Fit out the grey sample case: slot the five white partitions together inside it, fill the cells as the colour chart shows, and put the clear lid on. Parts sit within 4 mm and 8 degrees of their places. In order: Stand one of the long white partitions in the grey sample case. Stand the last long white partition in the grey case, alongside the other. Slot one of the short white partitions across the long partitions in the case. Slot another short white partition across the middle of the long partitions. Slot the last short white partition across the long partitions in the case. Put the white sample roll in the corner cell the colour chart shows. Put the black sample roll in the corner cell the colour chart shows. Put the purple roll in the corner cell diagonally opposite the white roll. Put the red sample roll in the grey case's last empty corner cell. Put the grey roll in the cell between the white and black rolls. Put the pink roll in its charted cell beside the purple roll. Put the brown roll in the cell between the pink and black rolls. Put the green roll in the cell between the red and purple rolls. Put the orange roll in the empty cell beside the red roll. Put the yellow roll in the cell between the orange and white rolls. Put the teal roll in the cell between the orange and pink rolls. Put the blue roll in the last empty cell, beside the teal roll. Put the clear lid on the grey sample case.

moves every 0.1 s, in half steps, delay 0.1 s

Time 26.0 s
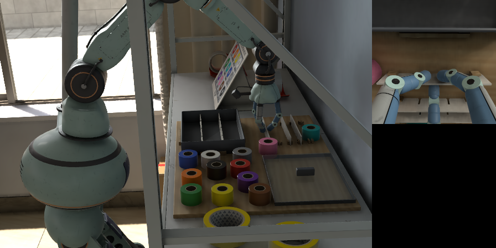C523 R554675648501600500550500587013t500486646i512507646m487507647e485560645

Rt500504500i496498500m505497500
Rt500505500i496498500m501499499
Rt500505500i499500500
Rt500506500
Rt500503498i496498498m506496497
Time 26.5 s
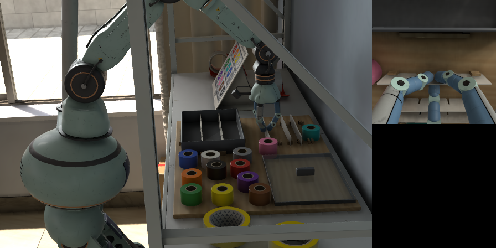C523 R554675648501600500550500587005t500491647i509505647m490506647e485560645

Rt500508495i488493493m514492493
Rt500513491i481489488m521488487
R500488500t500515490i481489486m522487485
R500468500
R500452500t500514491
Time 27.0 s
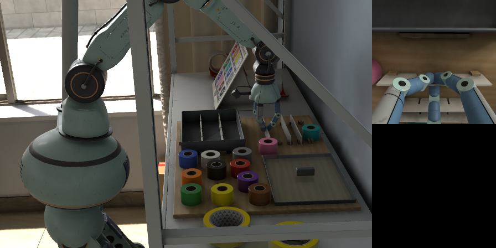C523 R555674648501600500550500587000t500493646i506503645m491505647e485560645

R500446500
R494446499500504500500
R487444495500514500500
R472452490500532500500
R449470482498556499500
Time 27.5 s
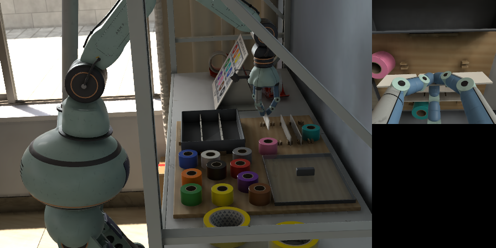C523 R553660648501600500554499584000t500493646i506502645m492505647e477554645

R435486477499570497500
R432494475499574497500
R430498474499576497500
R429500476499576497500
R431500477501576498500
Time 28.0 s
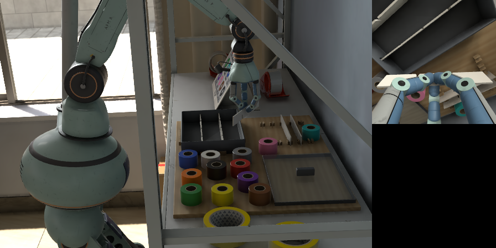C523 R537656642503600498593497537000t500493646i506502645m492505646e463544643

R431500477501576498500
R429500476502576496500
R430502474502576496500
R441512478501564498500
R464528488500542500500
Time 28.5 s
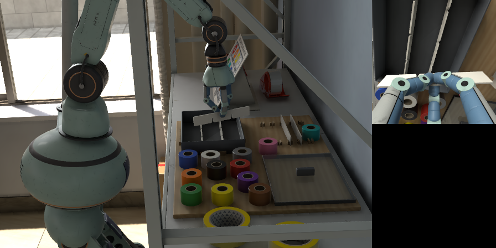C523 R518656635506600497594494467000t500493646i506502645m492505646e448537642

R482530495500522500500
R494516499
hold
hold
hold
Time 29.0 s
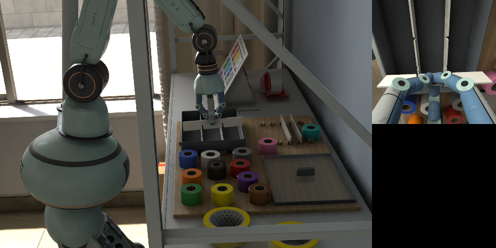C523 R512661633506600497585493448000t500493646i506502645m492505646e447537642

R500506500496502500500
R499510502492506498500
R499512502
R500512500
R498510499
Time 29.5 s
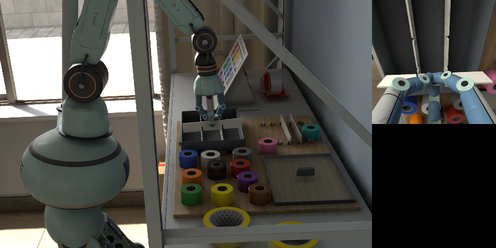C523 R512663633506600493584491446000t500493646i506502645m492505646e448538642

R494506499
R493504501
R496502500
R497506501501500503500
R500510500500500504500
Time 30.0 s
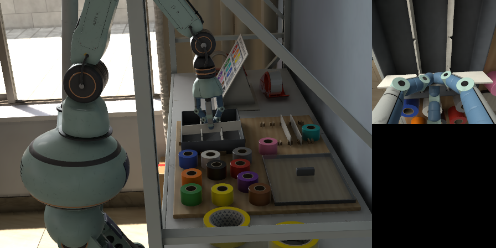C523 R511664633506600493584491446000t500493646i506502645m492506646e449538642

R503514499499500506500
R503518499500500504500
R503522499501500503500
R502524501501500503500
R502524501
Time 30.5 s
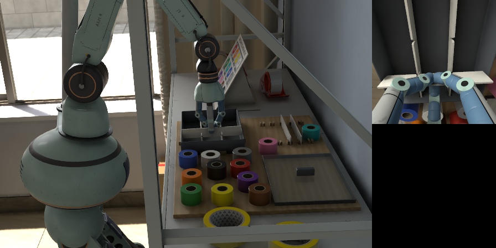C523 R512669633502600493584494446000t500493646i506502645m492505646e454540642

R500524500
R500520500
R500516500
R500510500
hold
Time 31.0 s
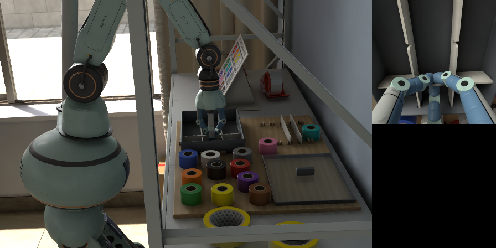C523 R512674633501600493584495446000t500493646i506502645m492505646e459542641

hold
Rt500511494i486493491m516490490
Rt500504498i495498497m506497497
Rt500499500i501501500m499500500
Rt500497500i503502500m497502500
Rt500495500i504502500m496502500
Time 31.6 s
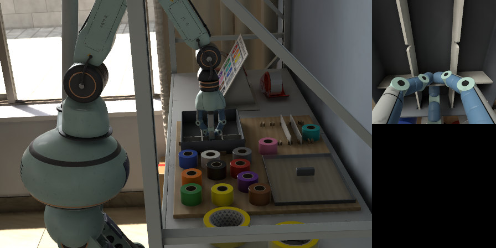C523 R512675633502600493584495446002t500492646i507503645m490506647e460542641

Rt500492500i507505500m493503499
Rt500492500i507505501
Ri507506502m497501500
Rt500498501i507506503
Ri508506503
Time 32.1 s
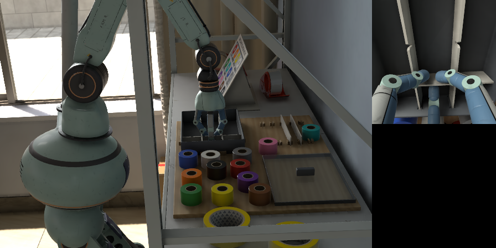C523 R511675633502600493584495446016t500483646i511505645m484509646e460542641

R502498501i508507503
R502478501t500499500i509507503
R504458500i508507503
R506446501499496502500i501501501
R516444504499488502500i497498499
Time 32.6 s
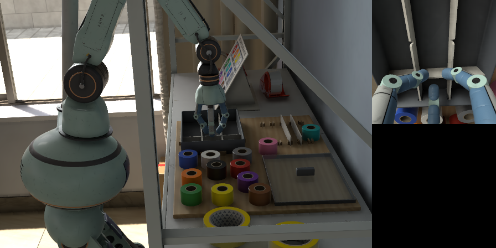C523 R512668633502600493584495447024t500482647i520512648m484509647e456540642

R546456511501468503500i496497499
R575474517503448504500i497497499
R592492519503438504500
R598498520503434504500
R598500520503432504500
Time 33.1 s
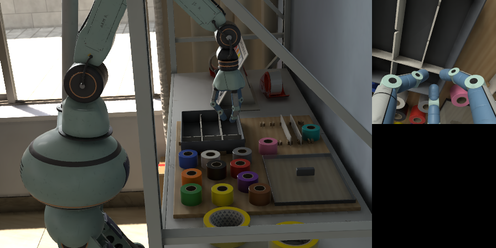C523 R529660637501600495599498485021t500482647i516509647m484509647e459542642

R597502522503430504500
R597502522504432502500
R598500520502432501500
R600500521503432499500
R597502522503432499500
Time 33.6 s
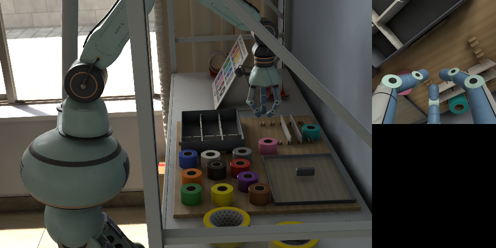C523 R556660643500600497588501548021t500482647i516509647m484509647e478554643

R595502521503432499500
R589504520503438499500
R563518513503456499500
R535530507503474499500
R515520501
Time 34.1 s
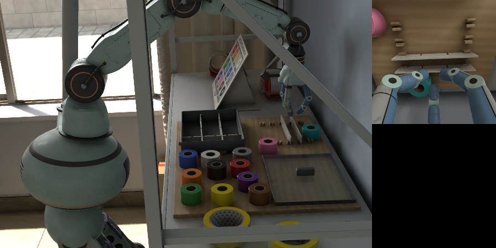C523 R577663648500600500552500585021t500482647i516509647m484509647e494571645

R504506500
hold
R500500500498500499500
hold
R500500500500500500500
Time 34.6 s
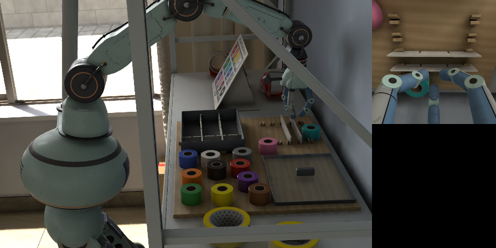C523 R578664648501600499550500587021t500482647i516509647m484509647e496573645

R498504499
R498524499
R500542500
R502548501
R500542500
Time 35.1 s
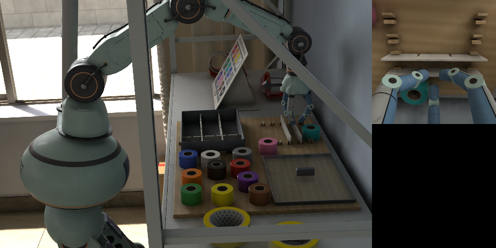C523 R578670648501600500550500587021t500482647i516509647m484509647e497575645

R498528499
R500508500
hold
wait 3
Rt500505500i495498500m505498500
hold
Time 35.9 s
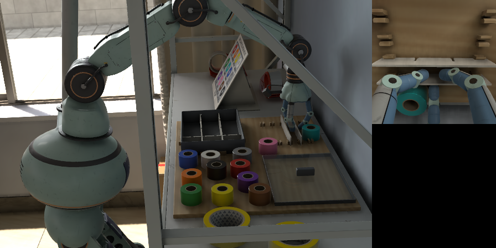C523 R578675648501600500550500587020t500482647i516509647m484509647e499577645

Rt500505500i495497500m505497500
Rt500505500i495497500m505497500
Rt500505500i495497500m505497500
Rt500505500i495497500m505497500
Rt500505499i499499499m501499499
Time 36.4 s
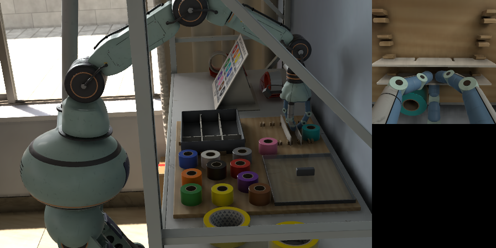C523 R578675648501600500550500587006t500489647i509505647m490506648e499577645

Rt500506500
Rt500505498i493497497m508495496
Rt500509494i486492492m516490491
Rt500514490i479488486m523486485
Rt500515490i480489486m523486484
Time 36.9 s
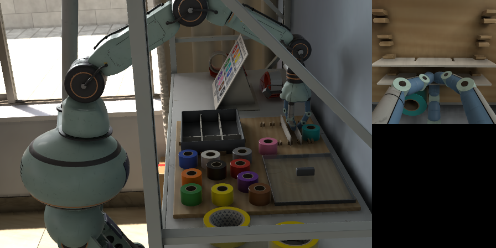C523 R578675648501600500550500587001t500492647i506503646m491505647e499577645

R500488500
R500468500
R500452500
R498446499
R497444501500502500500
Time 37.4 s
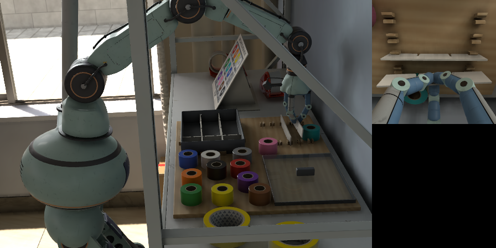C523 R578668648501600500550500587000t500492646i506502646m492505647e497575645

R493444501500506500500
R472448501500520500500
R441462500500540500500
R416478501499556497500
R404490501499566497500
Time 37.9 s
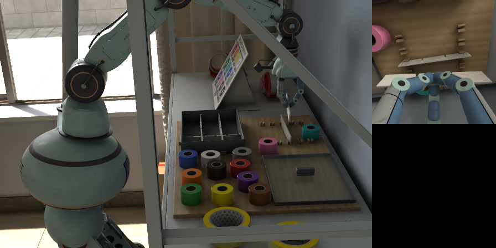C523 R569655648502600500567499574000t500492646i506502646m492505647e489564645

R400496501500568500500
R400500501500570500500
R397500502501572498500
R399500503501570498500
R398500500501570498500
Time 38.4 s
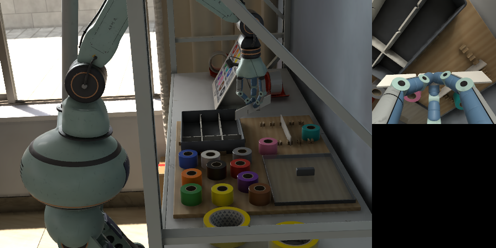C523 R542654649504600498598496518000t500492646i506502646m492505647e468547645

R398500500501570498500
R402502502501570498500
R404506501501566498500
R428518500501550498500
R460534499500530500500
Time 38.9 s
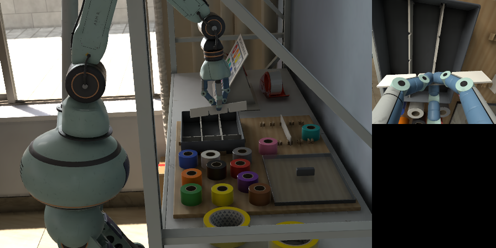C523 R516656649506600497590493457000t500492646i506502646m492505647e448537645

R484534501502514501500
hold
R500504500
hold
R500500500
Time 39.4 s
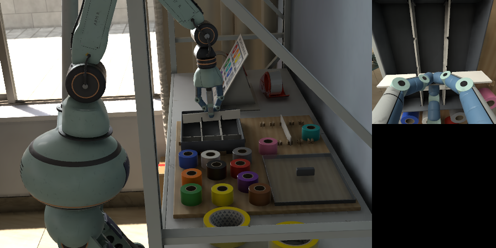C523 R512661649506600497585493448000t500492646i506502646m492505647e447537645

R500502500497502501500
R499506502494504499500
R501510503493504496500
R500512500
R498512499
